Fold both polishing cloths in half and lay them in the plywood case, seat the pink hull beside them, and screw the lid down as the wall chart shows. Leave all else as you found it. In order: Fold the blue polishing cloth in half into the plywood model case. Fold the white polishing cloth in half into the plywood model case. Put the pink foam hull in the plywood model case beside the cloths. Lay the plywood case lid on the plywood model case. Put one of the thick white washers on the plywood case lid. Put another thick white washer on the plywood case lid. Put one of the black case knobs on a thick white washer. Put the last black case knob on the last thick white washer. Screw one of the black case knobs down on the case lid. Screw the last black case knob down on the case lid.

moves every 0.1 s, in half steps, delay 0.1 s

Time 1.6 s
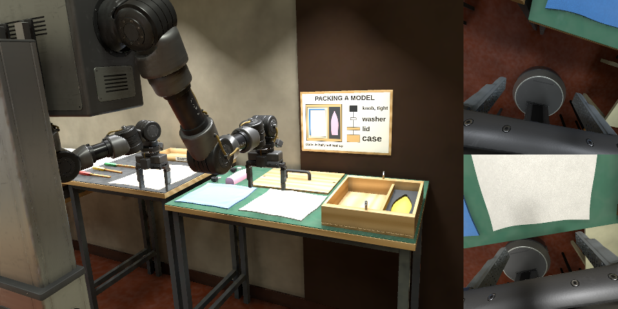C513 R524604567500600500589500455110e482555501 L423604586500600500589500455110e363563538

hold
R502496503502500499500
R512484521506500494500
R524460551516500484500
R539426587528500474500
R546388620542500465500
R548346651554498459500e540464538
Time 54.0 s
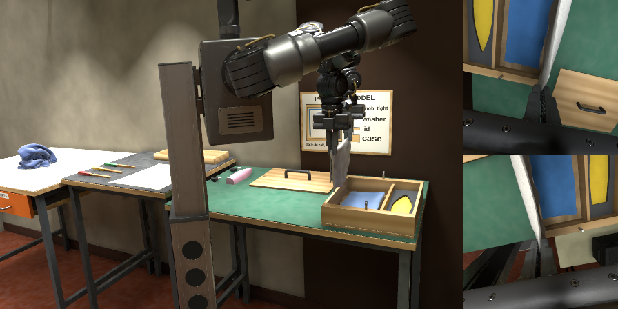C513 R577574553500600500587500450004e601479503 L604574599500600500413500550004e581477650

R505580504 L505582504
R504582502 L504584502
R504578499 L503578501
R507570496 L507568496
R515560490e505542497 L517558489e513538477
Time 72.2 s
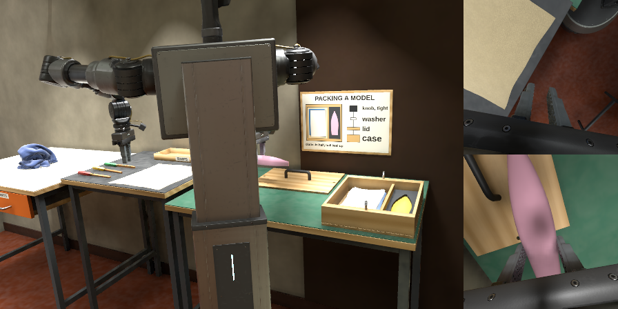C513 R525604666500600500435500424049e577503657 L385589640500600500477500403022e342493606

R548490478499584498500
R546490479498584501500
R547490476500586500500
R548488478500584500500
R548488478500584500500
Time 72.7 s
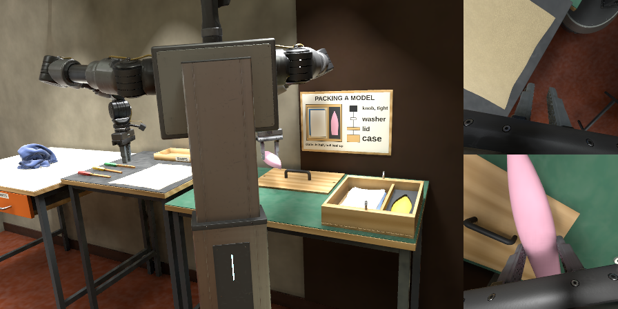C513 R537601660500600500401500488049e590504652 L385589640500600500477500403022e342493606

R548490478498586501500e548494475
R548490478500586500500
R548488478499586498500
R547488476500584500500
R548490478498584501500
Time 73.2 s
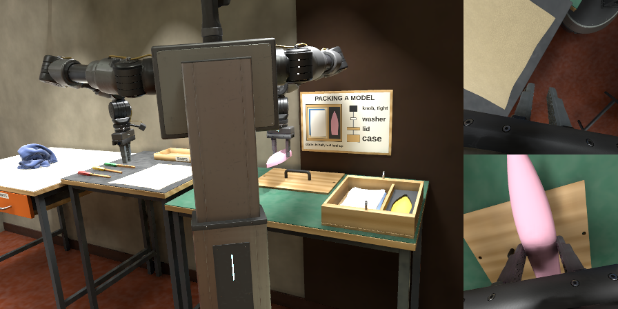C513 R549599655500600501418500558049e603503646 L385589640500600500477500403022e342493606

R548490478498584501500
R548490478500586500500e543492467
R548488478500584500500
R545488477499584498500
R547490476497584499500
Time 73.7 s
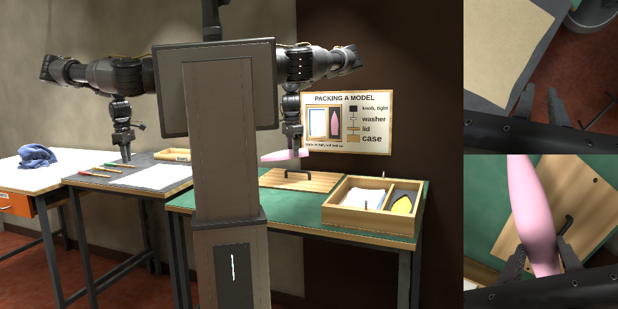C513 R561596649500600501478499598049e615502637 L385589640500600500477500403022e342492606

R548490478500584500500
R548488478500584500500
R548488478500586500500e539490455 Le499500498
R548488478500586500500
R546490479500584500500
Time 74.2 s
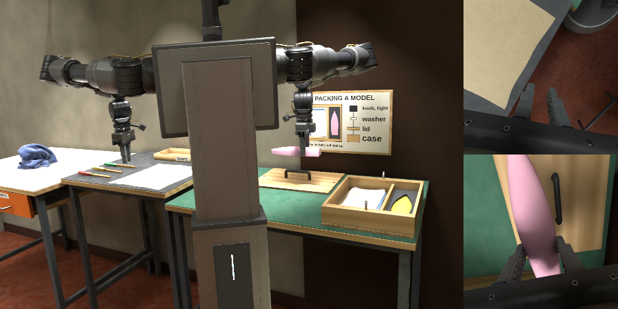C513 R573593644500600500549500587049e625501626 L385589640500600500477500403022e342492606

R546490479500582500500
R546490479500580500500
R535492484500562500500
R518496491500534500500
hold
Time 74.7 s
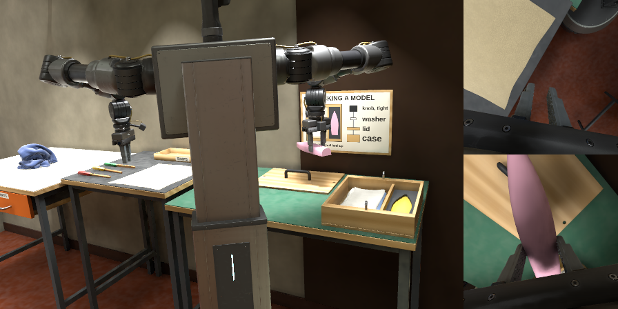C513 R584591639500600500593500537049e634501613 L385589640500600500477500403022e342492606

hold
hold
hold
B500500494
B500500485
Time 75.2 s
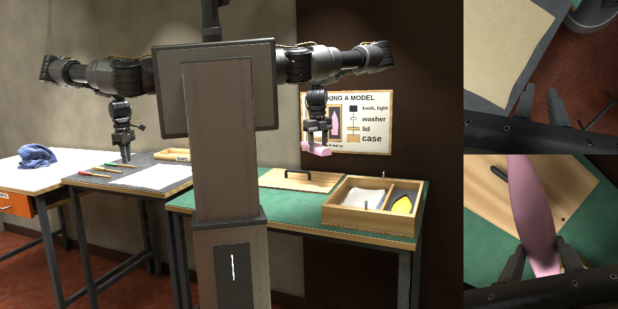C513 R584591638500600500595500532049e634501613 L385589640500600500477500403022e342492606

B500500473
R502500499 B500500463
R503500498 L504498502 B500500453
B500500444
B500500437
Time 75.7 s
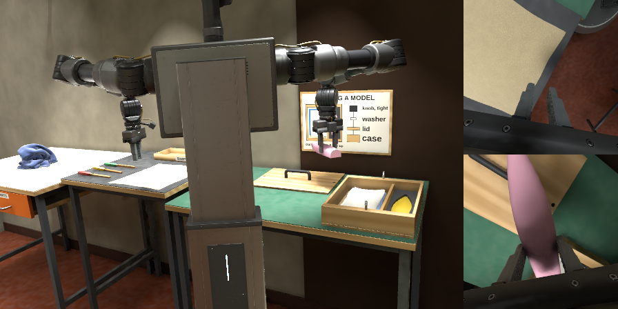C513 R594590627500600500598500522049e641501596 L396589651500600500467500406022e350492622

R502500499 B500500430
B500500426
L502500499 B500500423
B500500420
B500500420
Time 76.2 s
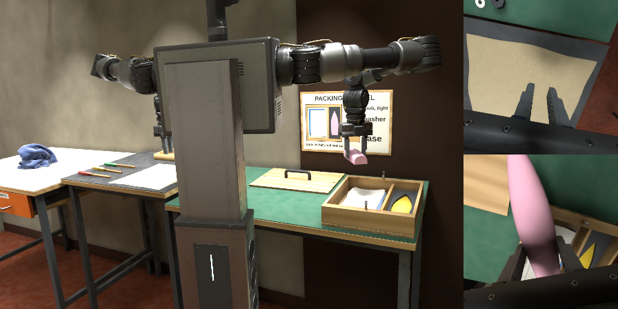C513 R612591596500600500600500496049e650501554 L427589671500600500443500418022e376492656

L500500500 B500500421
B500500424
B500500429
B500500435
B500500443
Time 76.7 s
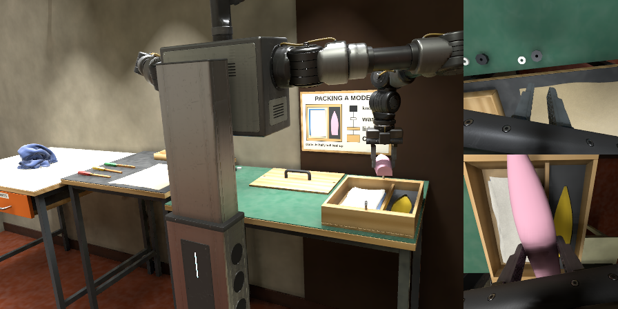C513 R623591559500600500594500467049e646501508 L467589683500600500422500437022e413492683

L497500499 B500500450
B500500459
B500500470
L497500502 B500500481
R499498503 B500500492
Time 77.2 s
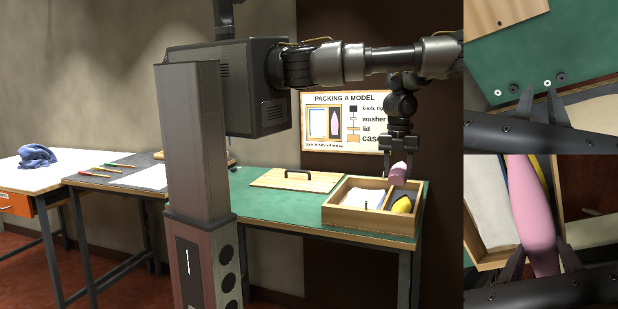C513 R623591535500600500587500451049e637501481 L491589685500600500412500452022e438492694

R499498506 L496500501
hold
R498500501
hold
hold
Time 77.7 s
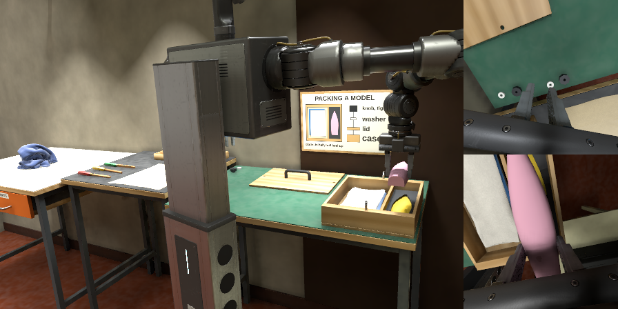C513 R623590534500600500587500450049e637501479 L492589685500600500412500453022e439493695

hold
R500500500
hold
hold
hold
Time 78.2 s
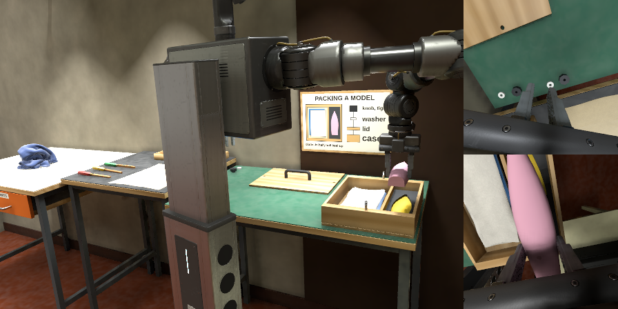C513 R623591534500600500587500450049e637501479 L492589685500600500412500453022e439493695

R508522512497500502500
R518544527495502503500
R527564540492502506500
R530572545492502506500
R524570537492502503500
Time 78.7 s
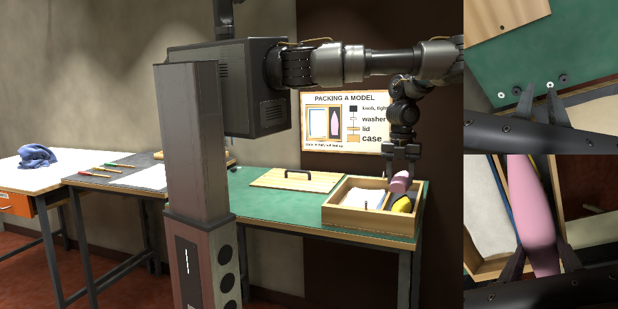C513 R627600539497600496586500449049e639504487 L492589685500600500412500453022e439493695

R517564525494502502500
R509556513
R504548507
R503534505e501512512
R504520507
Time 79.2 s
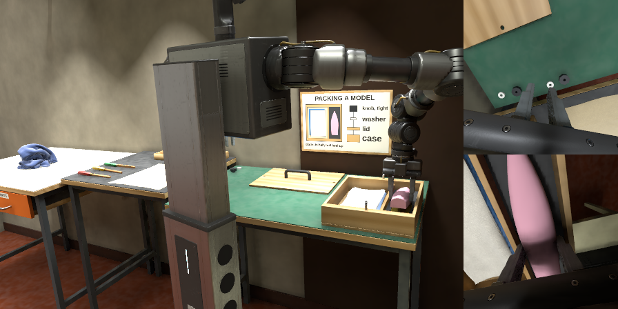C513 R630615544496600492586500448049e641513499 L493589685500600500412500453022e439493695

R506512508502500499500
R504512507502500499500
R503512505505500497500
R501514502508500494500
R499516498511500495500
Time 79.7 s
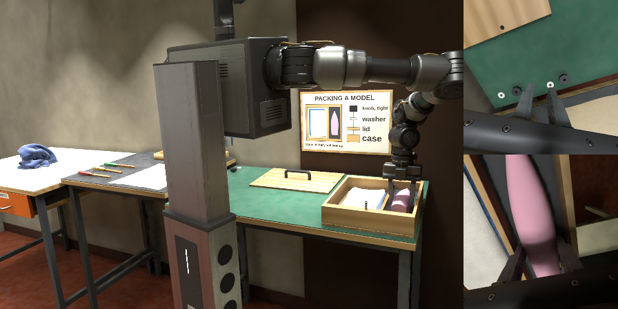C513 R631618546497600494586499449049e641514501 L493589685500600500412500453022e439493695

R499516498509500496500
R499512498505500497500
hold
hold
R499502496
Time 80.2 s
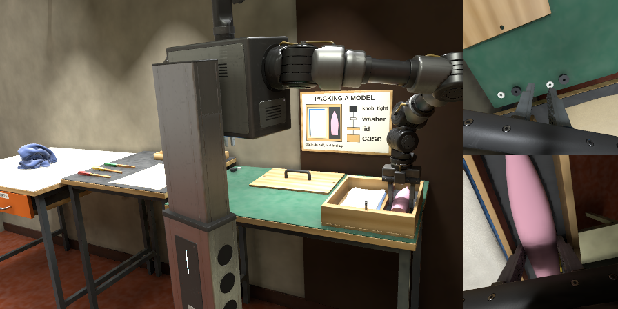C513 R631619546502600500586499449049e640515497 L492589685501600500412501453022e439493695

R497492492
R494492487
R490494485
R489502488
R494508492
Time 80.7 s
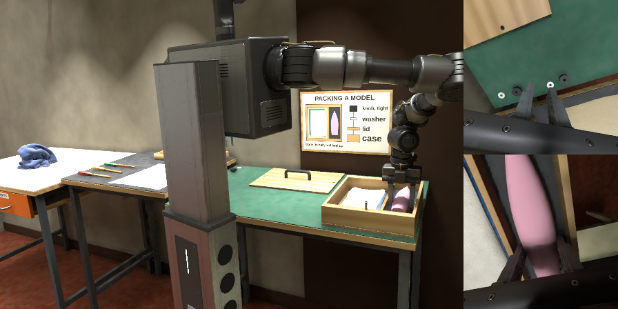C513 R630618544500600500586500449049e640515495 L493589685500600500412500453022e439493695

R498512497
R502512499
R500510500
hold
hold
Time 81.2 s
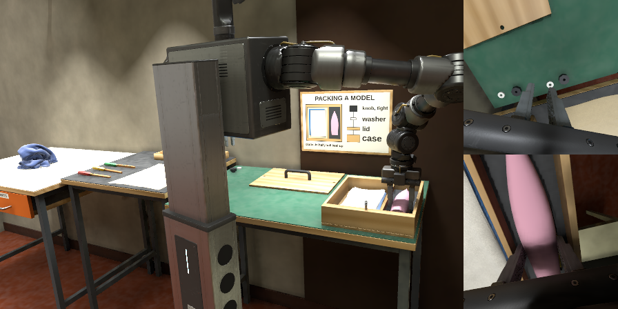C513 R629620543501600500586499449049e639516494 L492589685501600500412501453022e439493695

R500508500501500502500
hold
hold
R500508500497500502500
R500508500493500504500
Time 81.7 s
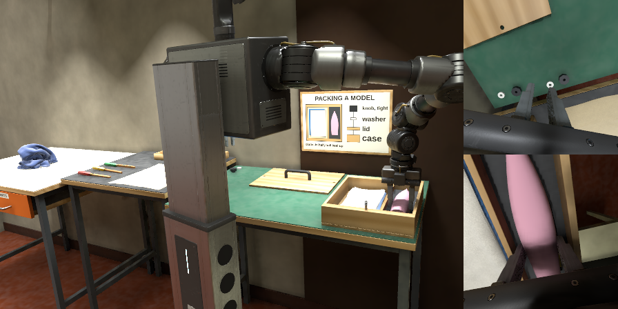C513 R629620543501600500586500449049e639516494 L492589685501600500412501453022e439493695

R500508500492500506500
R500508500492500506500
hold
hold
hold
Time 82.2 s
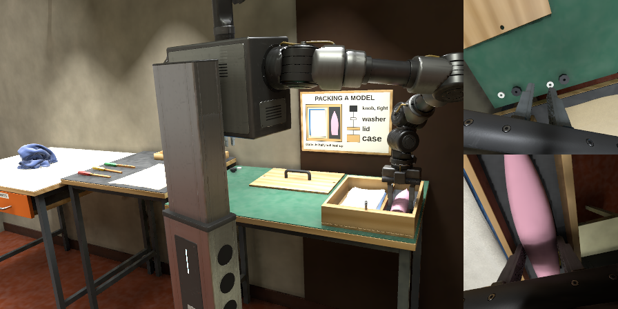C513 R629620543498600495586499448049e640516498 L492589685501600500412501453022e439493695

R502506499
R501504497499498503500
R501502497
R499504498500496500500
R499506498
R499510498
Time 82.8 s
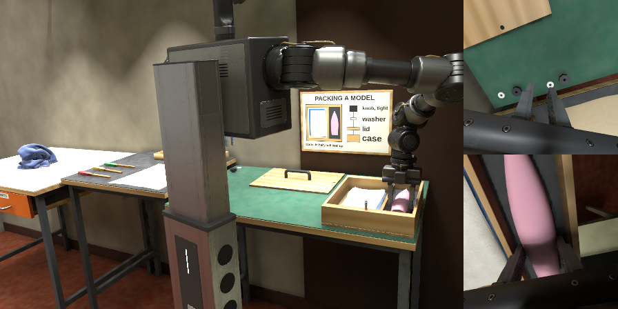C513 R629620543497600495586500450049e640516497 L492589685500600500412500453022e439493695

hold
hold
R500502500500500500510
hold
hold
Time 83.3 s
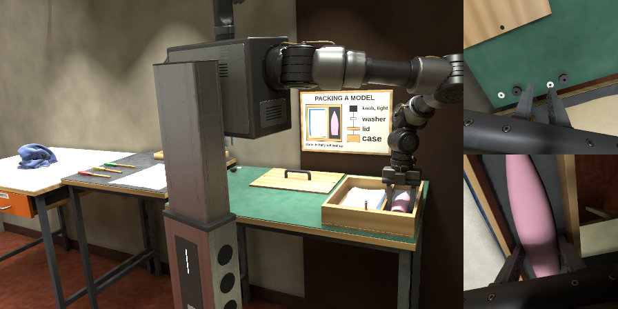C513 R629621543497600495587500450058e640516498 L492589685501600500412500453022e439493695

hold
R502496499
R502472499
R501442502500498500500e503464491
R503426508500484500500e504454492
R503430512500466500500e504458502
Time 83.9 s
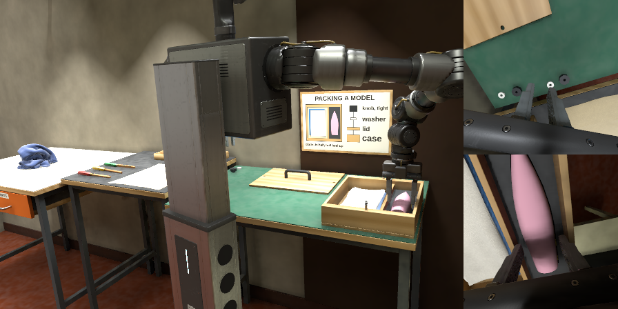C513 R629613543498600495587500451059e640513496 L493589685500600500412500453022e439493695

R506446516500442500500e504466509
R506464516500422500500e503474512
R507472514500412500500e502482511
R506474513501410502500e502480511
R506476516503410501500
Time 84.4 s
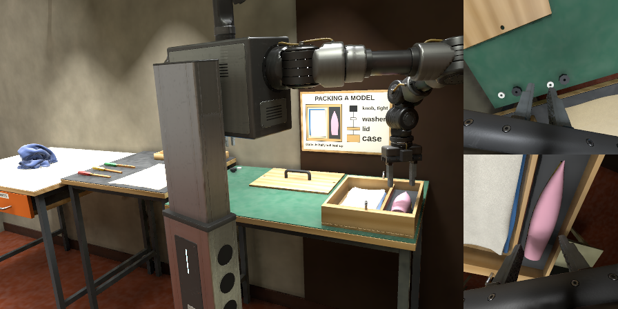C513 R631602547501600495600500508059e641505498 L493589685500600500412500453022e439493695

R505476518503410501500
R506476520503410501500
R506476520501410502500
R507476517500410500500e501478509
R507476517500410500500
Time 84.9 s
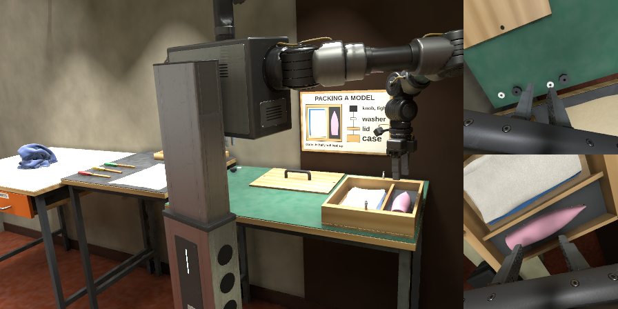C513 R632596551502600498565500576059e641501499 L493589685500600500412500453022e439493695

R505476518501410502500
R504476521501410502500
R506476520501410502500
R505476518499410503500e501476512
R507476517498408501500
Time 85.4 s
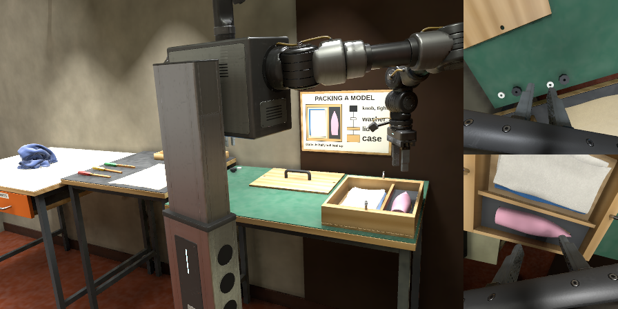C513 R633590556502600500493500600059e641497501 L493589685500600500412500453022e439493695

R505474518498408501500
R505476518498410501500
R504476517499416503500
R504486509501444502500
hold
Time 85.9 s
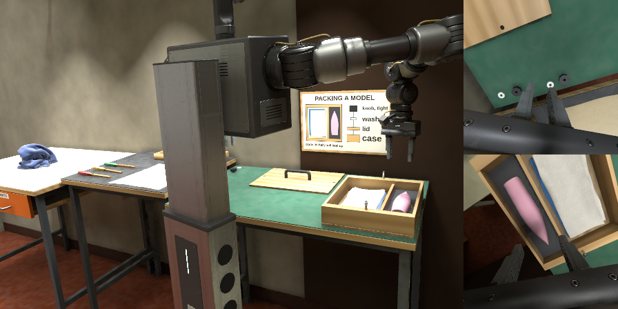C513 R635584560500600500427500568059e641492505 L493589685500600500412500453022e439492695

R500500500
hold
hold
B500500505
B500500519
R499500503 B500500537
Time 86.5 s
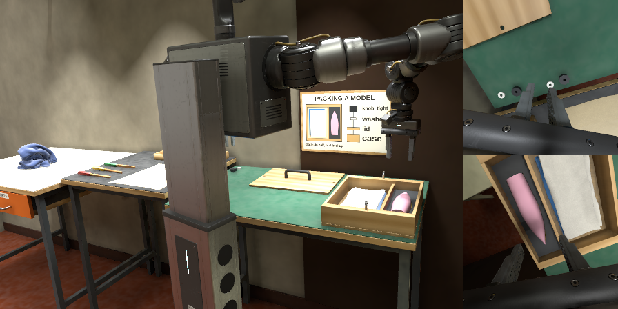C513 R635584561500600500423500564059e641491505 L492589685500600500412500452022e439492695

L496500501 B500500549
L494502502 B500500550
B500500541
B500500523
R504500495500500500500
